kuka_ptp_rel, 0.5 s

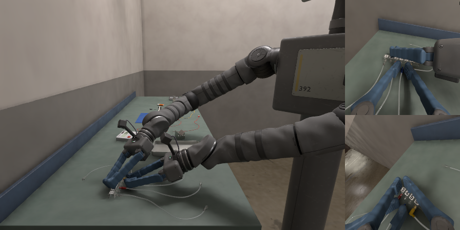R joints 33 52 -43 91 -149 32 35, 713 -331 879, 85 25 -47, 10 -94 -31, 5. L joints 70 -14 -107 54 9 -33 -80, 657 -315 868, 68 -62 -39, -67 -74 0, 10. Camera 915 169 1215, -64 -73 -25, -75 66 0

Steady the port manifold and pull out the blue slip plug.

R: GRIP(7.5)
L: PTP_REL {A1 -0.15, A2 0.25, A3 0.10, A4 0.26, A5 -0.59, A6 -0.08, A7 0.14}
L: GRIP(0.0)
